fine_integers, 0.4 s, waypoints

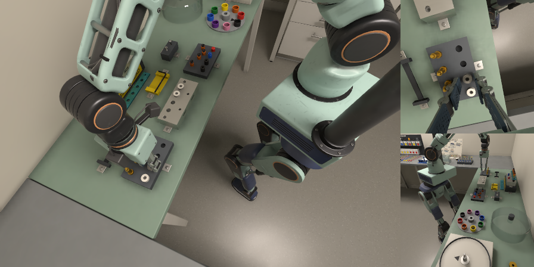R 208 476 918, 0 1 -100, -91 -42 -1, 31. Camera -26 465 1430, 35 -27 -90, -68 -73 -5
20846,47599,91843,-26357,16943,4,3083

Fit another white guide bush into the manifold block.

20848,47600,90643,-26253,17062,19,3084
